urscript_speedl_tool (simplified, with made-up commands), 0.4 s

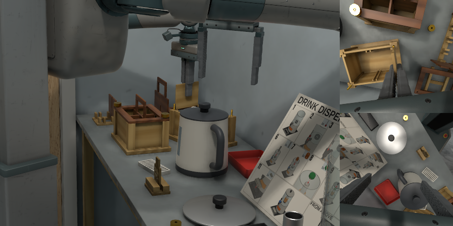R 154 288 1379, 0 100 0, -90 0 44, 128. L 71 443 1839, 0 100 0, -63 0 77, 5. Base. Camera 597, 1 27 96, 100 -3 0

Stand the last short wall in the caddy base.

right: speedl(in_tool([0.000, 0.000, 0.000, 0.00, 0.00, 0.00]), a=5)
right: rq_move(0)
left: speedl(in_tool([-0.001, 0.000, 0.009, 0.00, 0.00, 0.00]), a=5)
left: rq_move(255)
set_base([0.000, 0.000, 0.000])
